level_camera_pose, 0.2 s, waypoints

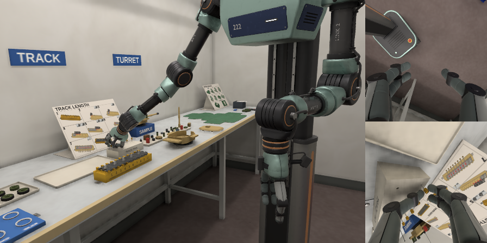R -378 375 1306, -53 63 57, -81 -58 -11, 6, tips 0 -12 145, 12 11 147, -12 11 146. L 218 338 585, 4 100 2, -6 2 -100, 62, tips 0 40 146, 12 -39 147, -12 -39 147. Base. Camera 441, 0 20 98, 100 3 0
R406594577447563557419442489006t500500500i500500500m500500500 L554585396504600502494502400062t500500500i500500500m500500500 B500500500

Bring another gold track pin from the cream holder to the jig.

R405589576447563557419443488000t500504500i500497499m500496500 L554585396504600502493502400061i500501500m500500499
